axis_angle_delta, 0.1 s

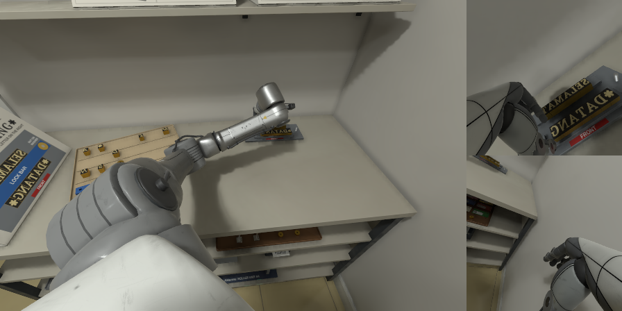R 468 -333 911, 0 0 -100, 91 42 0, 104, tips 9 -10 133, 25 112 135, 6 113 135, -11 113 131. L 675 538 860, 1 0 -100, -58 -82 -1, 18, tips 15 -26 134, 16 -74 135, 7 -47 77, -11 -44 70. Base. Head 50 43. Camera 108 64 1374, 47 56 -68, 77 -64 0

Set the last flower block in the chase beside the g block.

right position: 0.0 0.0 0.0; thumb: 0.0 0.0 0.0; index: 0.0 0.0 0.0; middle: 0.0 0.0 0.0; ring: 0.0 0.0 0.0
left position: -3.9 2.6 1.4; rotation: -0.17 0.20 0.97 1.4; gripper: 1.8; thumb: 0.0 0.0 0.0; index: 0.0 0.1 0.0; middle: 0.0 0.0 0.2; ring: 0.0 0.0 0.1
base: 0.0 0.0 0.0
